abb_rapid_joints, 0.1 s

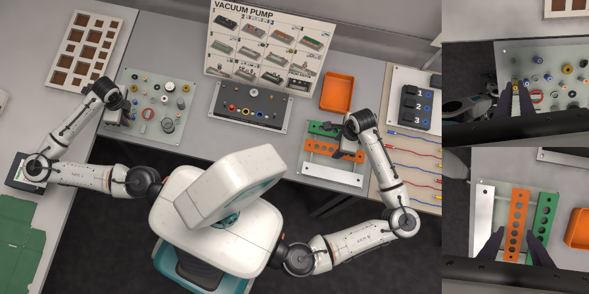R joints 89 47 -79 96 90 -99 126, 484 -246 907, 0 0 -100, 97 23 0, 55. L joints 103 112 -88 130 95 -104 -53, 239 464 913, 0 0 -100, 95 32 0, 14. Torso joints 294. Base. Camera -69 -76 2267, 26 14 -96, 45 -89 -1
T_ROB_R: MoveAbsJ [88.5,47.4,-79.5,96.2,90.4,-99.4,125.7], vmax, fine, tool0;
T_ROB_R: g_MoveTo 54.8;
T_ROB_L: MoveAbsJ [103.1,111.8,-87.8,129.6,95.5,-103.9,-53.0], vmax, fine, tool0;
T_ROB_L: g_MoveTo 14.3;
Set_torso [293.8];
Set_base [0.0,0.0,0.0];

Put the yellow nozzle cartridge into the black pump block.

T_ROB_R: MoveAbsJ [88.5,47.4,-79.5,96.1,90.3,-99.4,125.7], vmax, fine, tool0;
T_ROB_L: MoveAbsJ [102.1,105.4,-81.2,129.0,100.9,-107.9,-46.3], vmax, fine, tool0;
T_ROB_L: g_MoveTo 0.4;
